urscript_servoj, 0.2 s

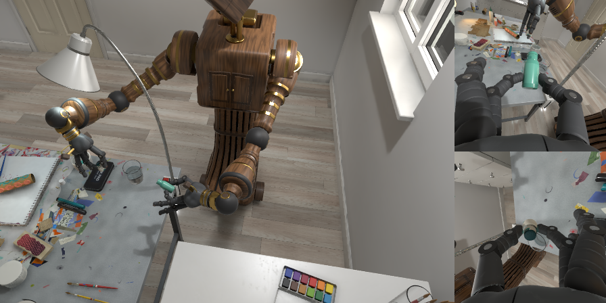R joints 39 48 80 -101 109 -83, 588 -448 222, 21 52 -83, 6 -85 -52, 20, tips 0 -20 144, 23 77 145, 0 18 146, -23 77 145. L joints 59 -15 41 -111 97 -161, 656 -141 242, -26 -93 -25, -96 23 16, 20, tips 0 21 144, 23 -78 145, 0 -18 146, -23 -88 141. Torso joints 658. Camera 1242 157 1179, -64 -10 -76, -16 99 1
servoj([0.6750, 0.8413, 1.4031, -1.7667, 1.9061, -1.4428]) # right
rq_move(214) # right
set_thumb([0.000, -0.020, 0.144]) # right
set_index([0.023, 0.077, 0.145]) # right
set_middle([0.000, 0.018, 0.146]) # right
set_ring([-0.023, 0.077, 0.145]) # right
servoj([1.0239, -0.2541, 0.7190, -1.9349, 1.6938, -2.8124]) # left
rq_move(214) # left
set_thumb([0.000, 0.021, 0.144]) # left
set_index([0.023, -0.078, 0.145]) # left
set_middle([0.000, -0.018, 0.146]) # left
set_ring([-0.023, -0.088, 0.141]) # left
set_torso([0.658])

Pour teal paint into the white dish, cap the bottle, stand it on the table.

servoj([0.7223, 0.7692, 1.4247, -1.6988, 1.9001, -1.3970]) # right
rq_move(244) # right
set_thumb([0.000, 0.000, 0.136]) # right
set_index([0.023, 0.078, 0.145]) # right
set_middle([0.000, -0.013, 0.131]) # right
rq_move(244) # left
set_thumb([0.000, -0.004, 0.133]) # left
set_index([0.023, -0.079, 0.145]) # left
set_middle([0.000, 0.018, 0.127]) # left
set_ring([-0.023, -0.089, 0.140]) # left
